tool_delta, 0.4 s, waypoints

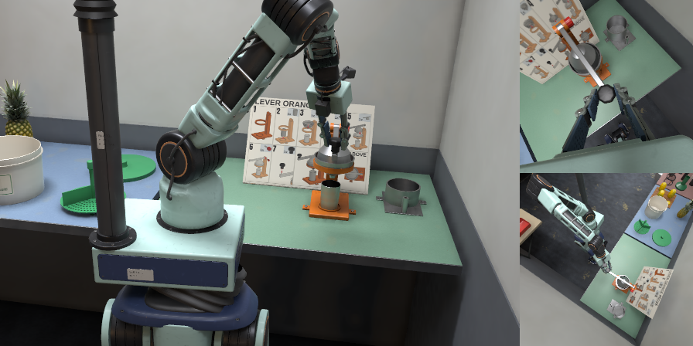R 217 482 1371, 23 89 40, 86 0 -51, 35. Base. Camera 771, 1 39 92, 100 -4 0

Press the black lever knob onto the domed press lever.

R497500507501499500488 B500500500
